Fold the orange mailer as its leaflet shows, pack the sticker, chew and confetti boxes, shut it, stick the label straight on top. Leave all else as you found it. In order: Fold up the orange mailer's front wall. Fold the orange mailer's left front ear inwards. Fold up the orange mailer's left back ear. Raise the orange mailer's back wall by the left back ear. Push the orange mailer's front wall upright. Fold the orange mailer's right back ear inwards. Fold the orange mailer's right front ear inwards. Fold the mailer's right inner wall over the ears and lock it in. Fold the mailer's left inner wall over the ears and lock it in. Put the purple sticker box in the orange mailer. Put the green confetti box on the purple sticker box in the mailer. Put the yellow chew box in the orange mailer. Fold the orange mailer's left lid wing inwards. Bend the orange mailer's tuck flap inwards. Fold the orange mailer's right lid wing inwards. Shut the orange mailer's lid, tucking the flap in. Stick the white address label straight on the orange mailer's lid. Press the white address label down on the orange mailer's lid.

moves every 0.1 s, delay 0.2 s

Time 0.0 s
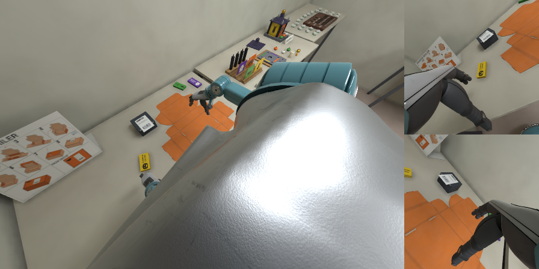C560 R498643376500600500418500557096t515488623i521606624m504606625e573590317 L452655277500600500582500443096t515512623i521394624m504394625e467609189 E445560

hold
B499497499
B498490496
B496481493
B494472490
B491463487
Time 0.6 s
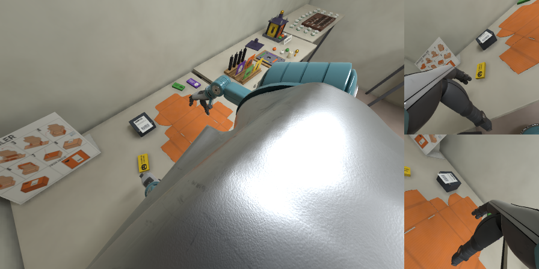C560 R499643376500600500418500557096t515488623i521606624m504606625e573590317 L453656277500600500582500443096t515512623i521394624m504394625e467609189 E445560

B489455484
B488449481
B487444479
B486440478
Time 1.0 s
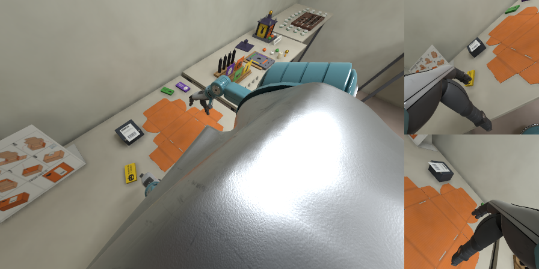C560 R498643376500600500418500557096t515488623i521606624m504606625e571590315 L453656277500600500582500443096t515512623i521394624m504394625e466609187 E445560

B485437477
B484436476
B484436476
B485437476
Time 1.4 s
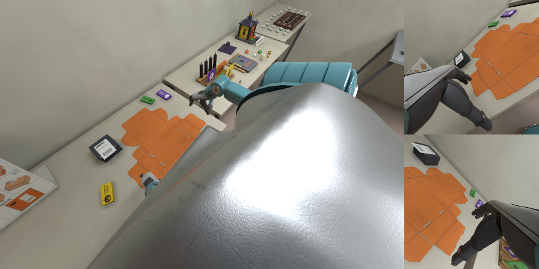C560 R498643376500600500418500557096t515488623i521606624m504606625e570590315 L452656277500600500582500443096t515512623i521394624m504394625e465609186 E445560

B486439477
B486444479
B488449481
B490456484
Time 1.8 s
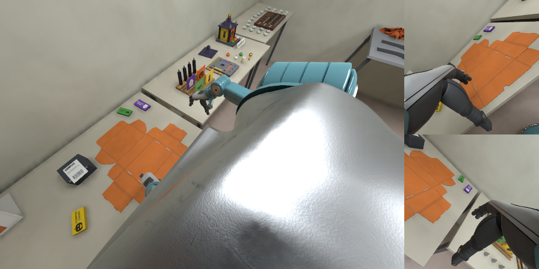C560 R498643376500600500418500557096t515488623i521606624m504606625e570590314 L452656277500600500582500443096t515512623i521394624m504394625e465609186 E445560

B491463487
B493471489
B496480492
B498489496
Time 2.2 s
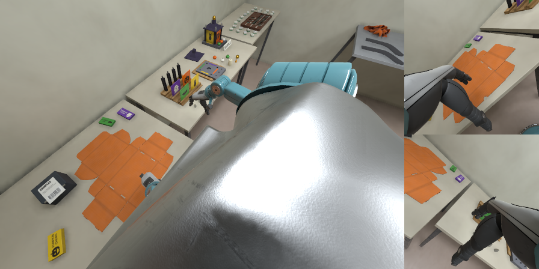C560 R498643376500600500418500557096t515488623i521606624m504606625e571590315 L452655277500600500582500443096t515512623i521394624m504394625e466609187 E445560

hold
hold
hold
hold
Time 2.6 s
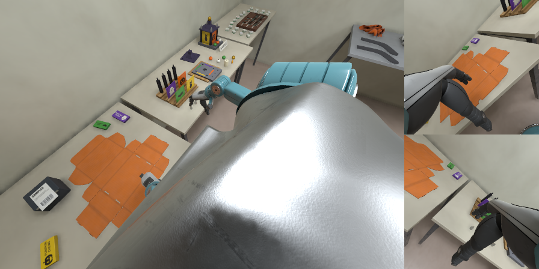C560 R498643376500600500418500557096t515488623i521606624m504606625e573590316 L452655277500600500582500443096t515512623i521394624m504394625e468609189 E445560

hold
E506499
E526494
E556488
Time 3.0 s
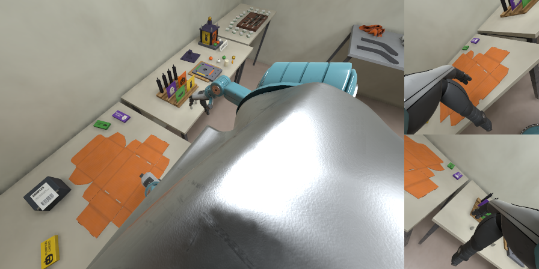C560 R498643376500600500418500557096t515488623i521606624m504606625e573590316 L452655277500600500582500443096t515512623i521394624m504394625e467609189 E445560

E590481
E617475
E634471
E637470
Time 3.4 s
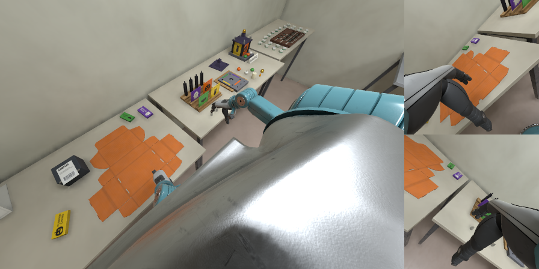C557 R536644371500600500436500577096t515488623i521606624m504606625e593591294 L466656287500600500564500423096t515512623i521394624m504394625e457610199 E460557

E627472
E605477
E573484
hold
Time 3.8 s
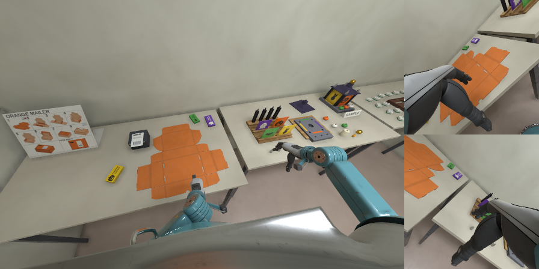C550 R601646334500600500483500599096t515488623i521606624m504606625e611593239 L498659296500600500517500401096t515512623i521394624m504394625e447612224 E490550

hold
hold
hold
hold
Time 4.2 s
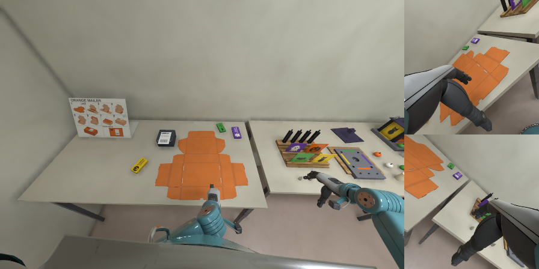C547 R624648305500600500508500600096t515488623i521606624m504606625e610594211 L515660295500600500492500400096t515512623i521394624m504394625e447613237 E505547

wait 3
Li498500500m500512501
Li496500500m500543488
Li495500500m501558464
Lm502543455
Li498500500m502519466
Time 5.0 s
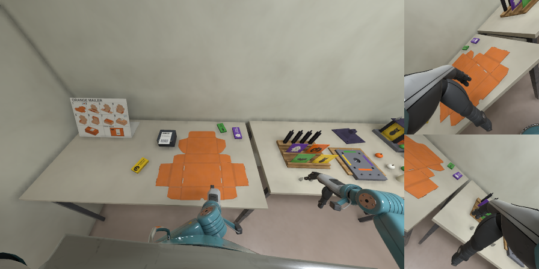C547 R624648305500600500508500600096t515488623i521606624m504606625e610594210 L515660295500600500492500400094t515512623i519395624m504412624e447613237 E505547

hold
Lm500502493
Lm500500495
R491501504500497500500 L493505506500502500500t500495501i500505501m500500497
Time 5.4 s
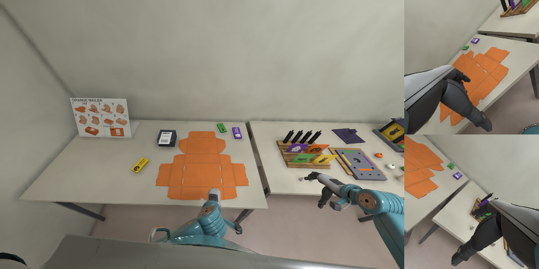C547 R624648305500600500508500600096t515488623i521606624m504606625e610594210 L515660295500600500492500400072t515512623i516395624m506456579e447613237 E505547

R471504512501491499500t500507502i500495501m500497500 L480516518501505500500t500490501i500510501
R455507519501486498500t500501501i500499501m500498500 L469525528502507499500t500488501i500512501
R450507522501484498500t500506501i500497501m500497500 L465528531502508499500t500489499i500513495
R450507521501484498500t500501500i500500501 L465528531503509499500t500489494i500513488
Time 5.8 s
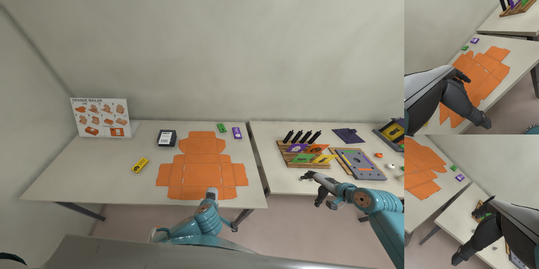C547 R618649307501600500502500600096t515489623i521604625m504606625e609595212 L511663298500600501488501401064t515507624i516401625m506456574e443613239 E505547

R451507520502484498500t500501500 L466527531503509499500t500488486i500512483
R451508520502484498500t500499500 L465528531502508500500t501488490i500504497e474492522
R450508521501484498500 L465528531502508500500t500490497i500507500m500500498e478491523
R451507521501484498500t500499500 L471523526502507499500t499499495i500501496m500500499
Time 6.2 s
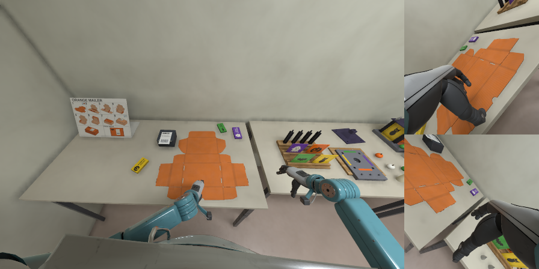C547 R597652316504600503478498598095t515493624i521602626m504603625e606599220 L496675311501600504476504403038t516491618i516419613m506456574e430611247 E505547

R454506520502485498500 L483513514501504499500t499498496i500503498
R456507518501485499500 L494505505t500491495i501507498m500500498
R456507518501485499500 Lt501501498i500498499m500500501
R456506518501486498500e479506526 Lt500498500i500502497m500500499
